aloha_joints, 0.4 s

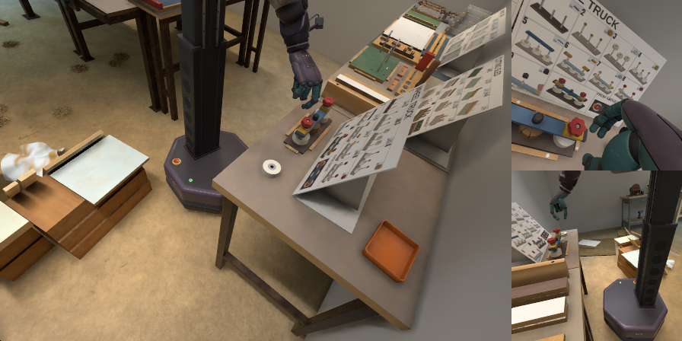R joints 52 77 48 127 24 -51 -71, 445 2 983, 0 0 -100, 100 0 0, 31, tips 15 24 124, 24 70 125, 6 70 125, -10 40 66, -21 39 59. Torso joints 928. Base. Camera 794 -558 1412, -39 49 -78, 62 76 17
[0.910, 1.349, 0.830, 2.221, 0.418, -0.888, -1.235, 0.32, 0.015, 0.024, 0.124, 0.024, 0.070, 0.125, 0.006, 0.070, 0.125, -0.010, 0.040, 0.066, -0.021, 0.039, 0.059, 0.928, 0.000, 0.000, 0.000]

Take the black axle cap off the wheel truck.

[0.642, 1.510, 0.878, 2.103, 0.479, -1.076, -1.181, 0.35, 0.015, 0.023, 0.125, 0.024, 0.071, 0.125, 0.006, 0.071, 0.125, -0.010, 0.040, 0.066, -0.022, 0.039, 0.060, 0.928, 0.000, 0.000, 0.000]
